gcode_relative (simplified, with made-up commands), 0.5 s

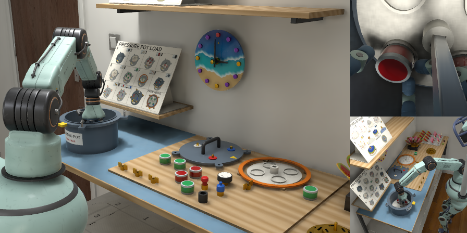R 452 370 40, -14 -16 -98, 91 -40 -7, 43, tips 0 -56 147, 15 9 147, -14 9 148. Base. Camera -559 -1017 658, 70 65 -29, 68 -74 0

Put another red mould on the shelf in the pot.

G91 G1 X0.0 Y0.0 Z16.3 A0.0 B0.0 C0.0 S43.9
M100 (middle) -0.4 -0.2 -0.9
